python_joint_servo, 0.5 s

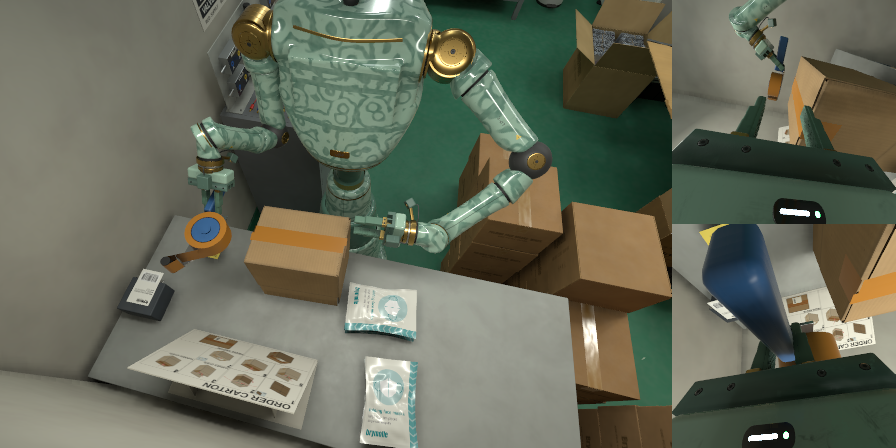R joints 4 -2 16 134 53 -130 34, 398 -309 332, 57 0 -82, 0 100 0, 22. L joints 48 55 -92 98 -7 52 117, 352 98 324, 7 -100 0, 1 0 -100, 50. Torso joints 593. Base. Camera 803 157 1148, -47 -13 -87, -23 97 -2
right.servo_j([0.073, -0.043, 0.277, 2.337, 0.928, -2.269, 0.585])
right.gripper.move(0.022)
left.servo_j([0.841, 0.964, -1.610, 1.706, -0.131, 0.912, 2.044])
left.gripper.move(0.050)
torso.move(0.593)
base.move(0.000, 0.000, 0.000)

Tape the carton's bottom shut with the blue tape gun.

right.servo_j([0.068, -0.041, 0.278, 2.346, 0.928, -2.258, 0.581])
right.gripper.move(0.000)
base.move(0.002, -0.004, 0.002)
